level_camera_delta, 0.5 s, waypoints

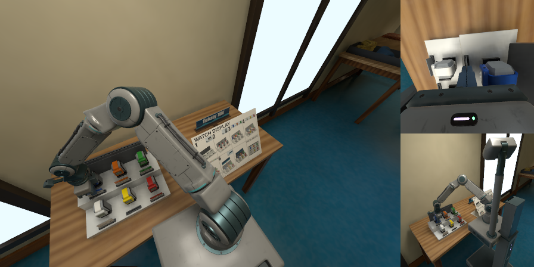R -476 665 250, -9 99 -5, -49 0 87, 1. Base. Camera 788, 0 74 67, 100 0 0

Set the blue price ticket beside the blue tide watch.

R500509500506500491499 B500500500
